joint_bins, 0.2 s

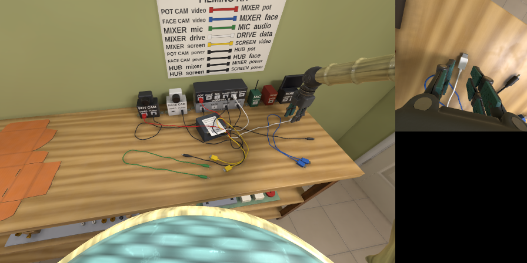R joints 126 44 23 88 -60 -55 89, 796 -480 44, 1 -3 -100, -93 -36 1, 38. Torso joints 689. Base. Head 3 48. Camera 129 3 636, 67 3 -75, 5 -100 0

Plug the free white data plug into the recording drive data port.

123 126 127 127 128 133 129 86 128 128 128 128 128 128
